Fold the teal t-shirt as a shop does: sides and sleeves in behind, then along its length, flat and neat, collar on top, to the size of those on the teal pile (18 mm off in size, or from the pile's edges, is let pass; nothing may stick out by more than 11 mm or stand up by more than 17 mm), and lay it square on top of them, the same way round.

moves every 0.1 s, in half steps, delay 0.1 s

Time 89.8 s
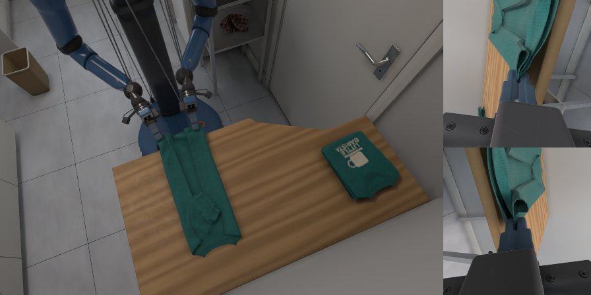C565 R430738374548533419512406469004e339693464 L466738384521534408487594532004e477695511

hold
R500490494505502502509 L503492497507500502509
R501480491512502504508 L504484494512500504508
R503474490517500507500 L504478492515500505500
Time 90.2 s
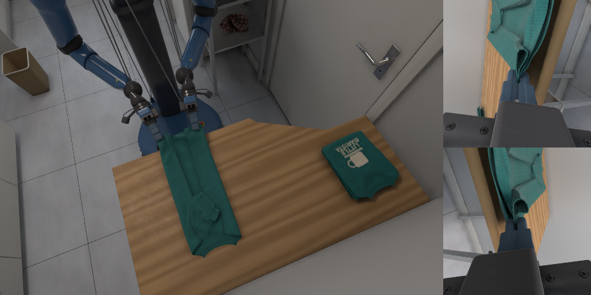C565 R430736373547537420513407465004e339693464 L466736384520538410486592536006e476695511

R505470490517500507490 L503474490517500507490
R504468488520500508500 L504470488520500508500
R504466488522500509500 L504468488520500510500
R507462485522498509500 L505468485522500509500
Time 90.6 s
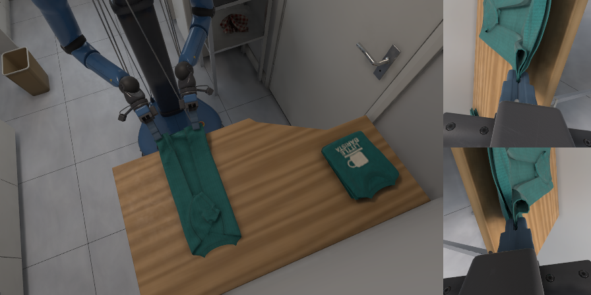C565 R431729370544551427519415451004e343694464 L467730381517552416480585548004e473696509

R509458482524498508500 L507464483524500508500
R510458480525500510500 L506462481524500508500
R510456475525500510500 L507462476525500510500
R512456473525500510500 L510460473525500510500
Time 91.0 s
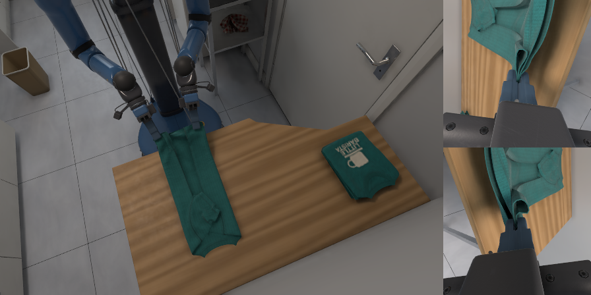C565 R433719366541567438525426437004e354697458 L468722377513567427475574563004e469698498

R510458469525500510500 L511460471524500508500
R511460466522500509500 L512462468522500509500
R513460466522500509500 L513464466522500509500
R513464466520500510500 L513466466520500508500
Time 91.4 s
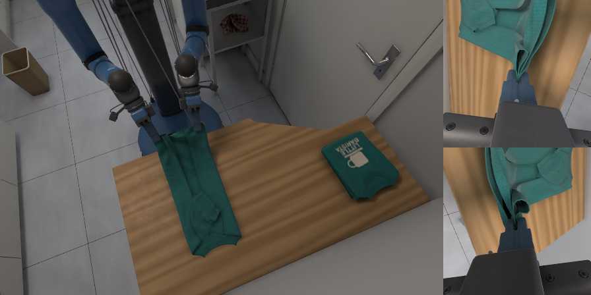C565 R436710358536579451529440425004e369699442 L471713370508579439471560575004e468699479

R513466466518500509500 L512466468519500506500
R513468470517500507500 L511468471517500507500
R510470473515500505500 L512470473515500507500
R508474476513500506500 L511474477513500506500
